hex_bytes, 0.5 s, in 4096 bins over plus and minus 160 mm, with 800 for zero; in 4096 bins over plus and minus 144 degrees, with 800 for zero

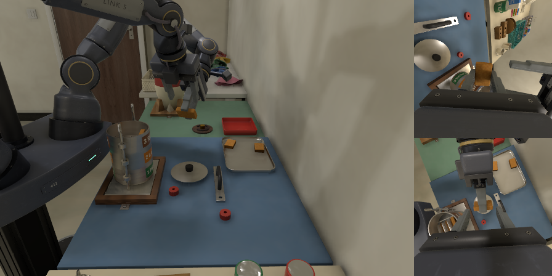R -61 220 688, 13 90 42, 95 0 -30, 60. L -54 274 714, -24 62 -75, -19 -78 -59, 36. Base. Camera 502, 1 45 89, 100 -1 0

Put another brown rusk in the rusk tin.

7F48029337FD7FF7F96C5800800800800800800B20800800800
